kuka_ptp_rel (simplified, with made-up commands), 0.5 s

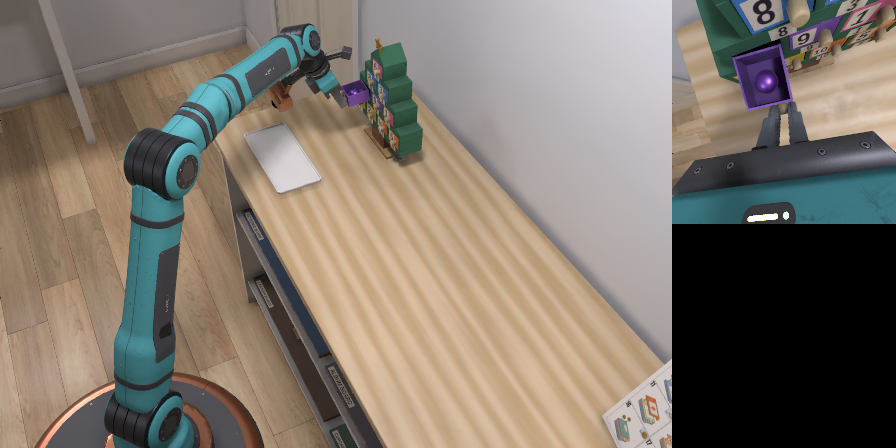R joints -22 20 80 -21 62 -129, 895 255 136, 42 -17 -89, -38 -93 0, 12. Base. Camera -168 -968 1322, 45 54 -71, 75 -67 -3

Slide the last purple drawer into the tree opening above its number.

PTP_REL {A1 1.32, A2 0.12, A3 -0.65, A4 0.23, A5 -2.83, A6 -4.67}
GRIP(0.4)
